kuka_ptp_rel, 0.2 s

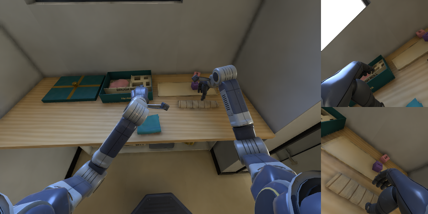R joints 32 53 -38 79 25 -84 14, 628 -271 937, 0 0 -100, 100 -8 0, 50, tips 15 14 125, 21 79 125, 4 80 125, -13 79 122, -27 82 109. L joints 9 33 -47 106 -16 -80 40, 562 51 971, 44 1 -90, -90 -2 -44, 96, tips 15 10 124, 21 -104 125, 4 -105 126, -12 -105 122, -28 -100 105. Torso joints 554. Base. Camera 113 -5 1414, 67 -4 -74, -5 -100 0

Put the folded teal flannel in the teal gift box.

R: PTP_REL {A1 -0.01, A2 0.01, A3 0.00, A4 -0.05, A5 0.01, A6 0.03, A7 -0.01}
R: GRIP(50.5)
L: PTP_REL {A1 0.24, A2 -5.14, A3 -2.37, A4 3.89, A5 -5.32, A6 -0.16, A7 1.12}
